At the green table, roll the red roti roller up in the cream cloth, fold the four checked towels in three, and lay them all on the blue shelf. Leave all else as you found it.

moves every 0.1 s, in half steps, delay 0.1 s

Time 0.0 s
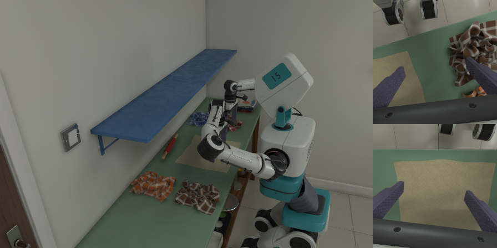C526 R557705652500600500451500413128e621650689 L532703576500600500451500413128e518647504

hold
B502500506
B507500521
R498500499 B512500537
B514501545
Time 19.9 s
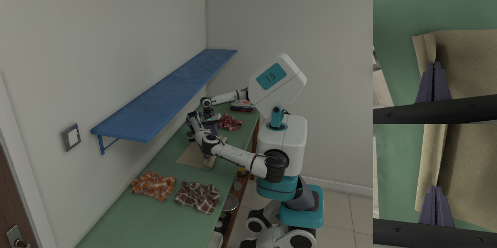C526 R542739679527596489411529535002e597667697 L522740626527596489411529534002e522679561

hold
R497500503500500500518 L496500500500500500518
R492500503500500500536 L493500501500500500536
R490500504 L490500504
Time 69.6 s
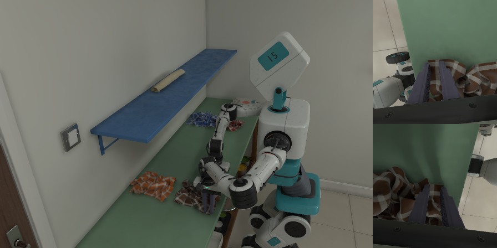C526 R528746558499600500593501464022e552668628 L517746522500600500407500536019e542663452

R503506499499500497496 L501504498498500499495
hold
R503506499499500497495 L500506500500500500496
hold
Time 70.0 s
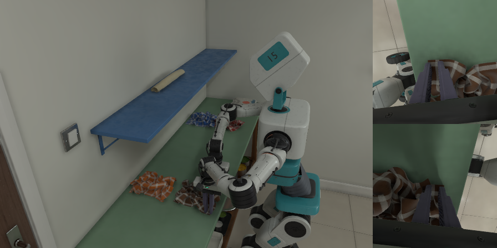C526 R528746558499600500593501464015e552668628 L517746522500600500407500536014e541663452

L501506498
hold
R505506498501500498490 L501506498500500500495
L501506498500500500495
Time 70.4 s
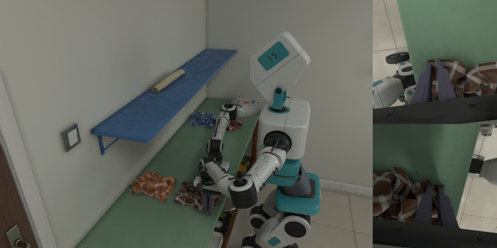C526 R527746558499600500593501464010e552668628 L517746522500600500407500536011e542663452

L501506498498500499495
hold
hold
hold
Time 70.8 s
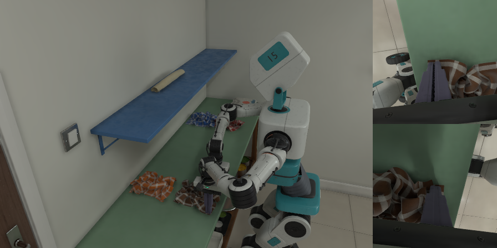C526 R528746558499600500593501464000e552667628 L517746521500600500407500536002e541663452

hold
hold
hold
L500508500
hold
R503508499
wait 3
R504506500502500505500 L501500498
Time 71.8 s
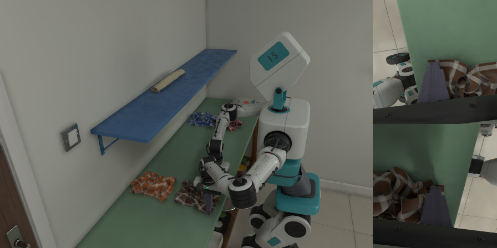C526 R528746558499600500593501464000e552668628 L517746521500600499407500536000e541663452

R504506500503500512500e500508500 L501496498
Re502526501 L500496500
Re503532503 L499496502
R503506499500500500516e503536497 L500500500500500500515
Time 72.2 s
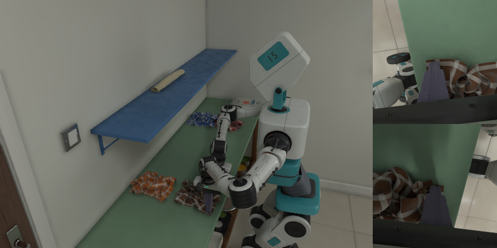C526 R528746558493600502593507464000e552669628 L517745521500600499407500536000e541663452

R495504502503500503500e504530500 L498498499
R490504504503500508532e503518499 L496496500502500501528
R484502506e501506503 L494498504
R489504506502500501515e501504503 L494500504500500500530
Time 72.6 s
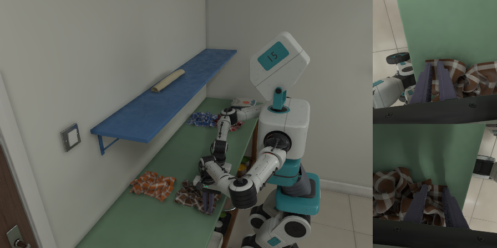C526 R526746559489599504593511464031e553674628 L517745521500600500407500536024e542663452

R483504508 L490500502
R487506505499500497510 L488500502
R482506507499500497500 L492500503
R487506505500500496500 L497502503
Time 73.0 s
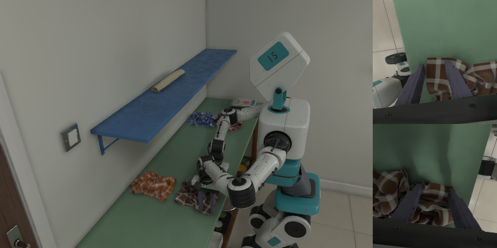C526 R523745560491600503593510464056e553675629 L515745522500600500407500536043e540662453

R487506505
hold
R494502504500500500500 L501502498
R497498503497500497490
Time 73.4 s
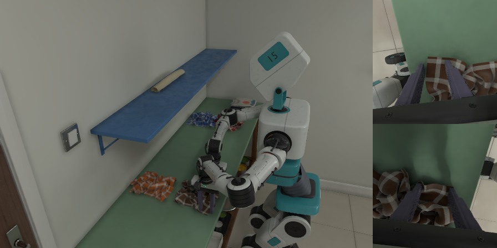C526 R522746560493600503593507464056e553675628 L515745522500600500407500536043e540662453

R507498499497500492490 L500502500
R521500492496500490490
R524502490497500492500 L500502500
R516502494500500496490
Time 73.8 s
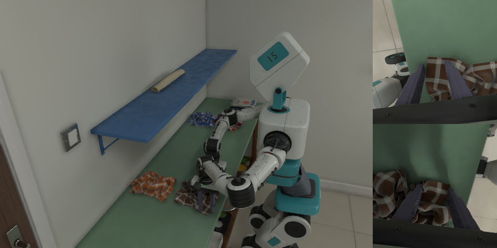C526 R524745559499600500593501464046e553676629 L515745522500600500407500536043e540663453

R508502497
hold
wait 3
L500502500
L500504500
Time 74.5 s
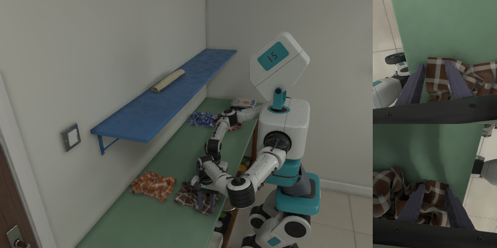C526 R526746559500600500593500464042e553677628 L515746522500600500407500536043e540663453

L500506500
L500506500
L500506500
hold
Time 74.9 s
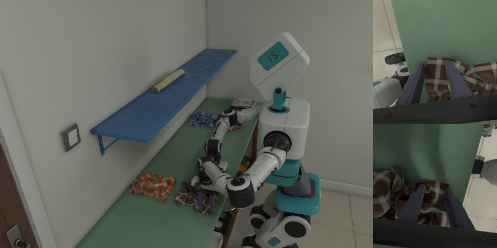C526 R526746559500600500593500464042e553677628 L515746522500600500407500536043e540663453

L498506499501500498495
hold
L497504501500500500490
L496504500500500500490
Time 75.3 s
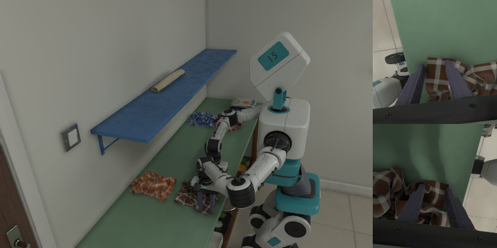C526 R526746559500600500593500464042e553677628 L515746522500600500407500536042e540663453

L496506500500500500490
L497506501498500499497
L497504501498500499494
L497506501
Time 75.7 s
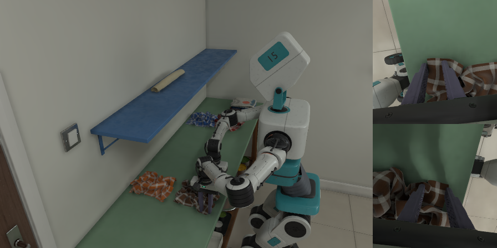C526 R526746559500600500593500464042e553677628 L514746523500600500407500536026e539663454

L498506499500500500496
L496506500
L498506499501500498495
L497506501
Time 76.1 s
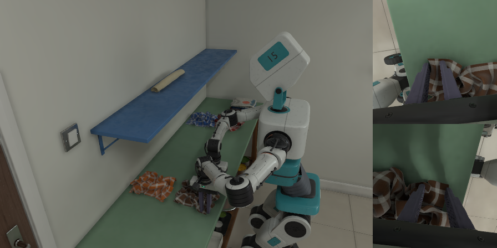C526 R526746559500600500593500464042e553677628 L513746523499600500407499537018e539663454

L498506499500500500496
L497506501
L497506501498500499496
L496506500
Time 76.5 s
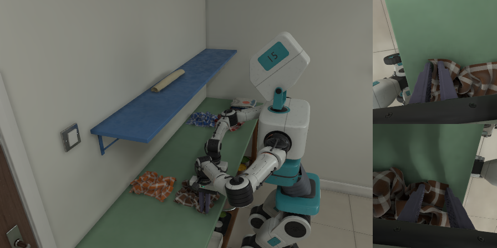C526 R526746559500600500593500464042e553677628 L512746523499600500407499537011e539663454

L496506500501498498495
L493506501500498500495
L495506502500500500500
hold
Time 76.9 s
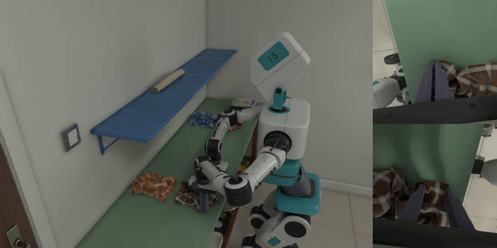C526 R526746559500600500593500464042e553677628 L512746523500600500407500536003e538663455

L496506500
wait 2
R500490500
R500480500498502499483
R503474499
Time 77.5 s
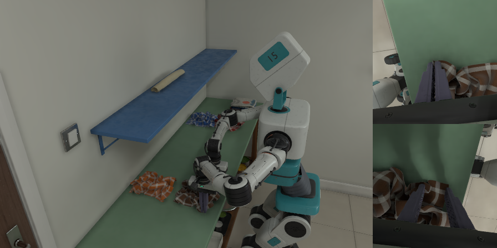C526 R526745559500600500593500464042e553676629 L512746523501600500407501536003e538663455

R508474497500500500471
R513478495
R516486494
hold
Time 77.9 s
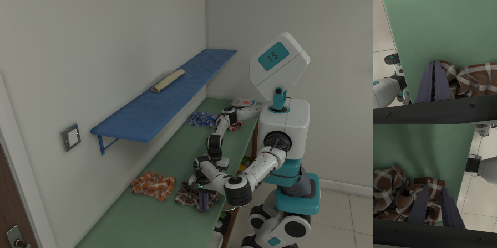C526 R528739558500600500593500464013e553674629 L512746523501600500407501536003e538663455

R503500497
hold
hold
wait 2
R502516501501500503500
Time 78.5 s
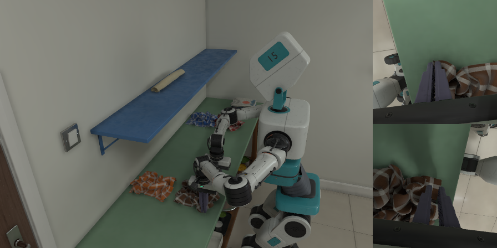C526 R529739557500600500593500464013e553674629 L512746523501600500407501536003e538663455

R504532502502500505500
R501536503
R499530502501500503500
R500520500502500505500
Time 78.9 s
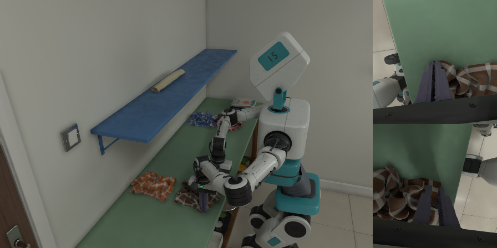C526 R530744558498600501593502464013e553676629 L512746523501600500407501536003e538663455

R498508499502500505511
R493502501
R490502504500500500521
R487502505
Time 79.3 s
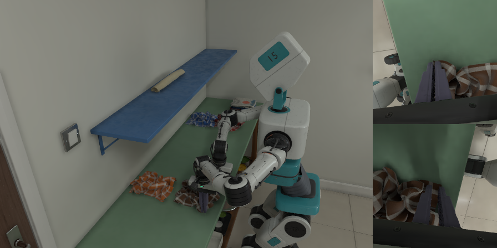C526 R530746558495600502593505464014e553677629 L512746523500600500407501536003e538663455

R490502504500500500510
R488502503
R490502504
R492502503499500497500
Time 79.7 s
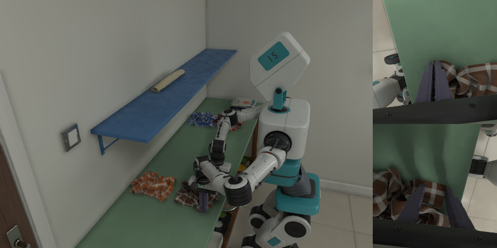C526 R528746559495600502593505464042e553677629 L512746523500600500407501536003e538663455

R495502502497500492500
hold
R498500499500500496500
R498500499499500497500
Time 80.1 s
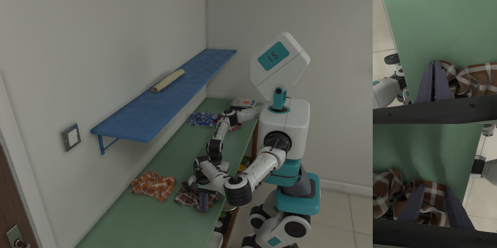C526 R527746559499600500593501464042e553677629 L512746523500600500407501536003e538663455

hold
hold
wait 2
R498502499
hold
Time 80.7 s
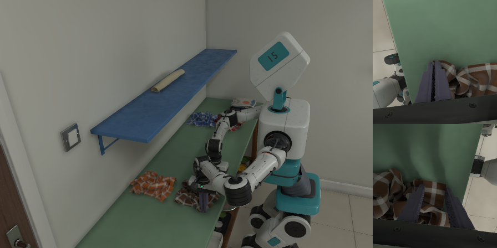C526 R527746559500600500593500464042e553677629 L512746523500600500407501536003e538663455

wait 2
R498504499
R498506499
hold
R497506501500500500495
hold
R496506500500498500490
R495506502498498499490
R497506501499500497497
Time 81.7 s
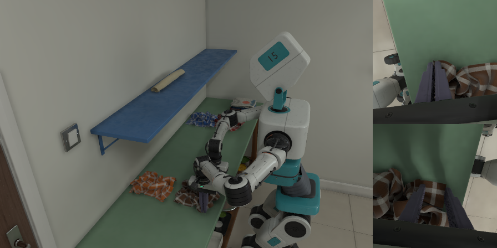C526 R526746559499600500593501464032e553677629 L512746523500600500407500536003e538663455

R496506500
R496506500500500500496
R495506502500500500500
R495506502500500500496
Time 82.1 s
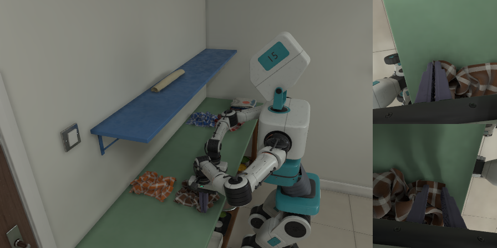C526 R526746559500600500593500464026e553678629 L512746523500600500407500536003e538663455

hold
R495508502500500500495
R492508503
R492506503500502500495
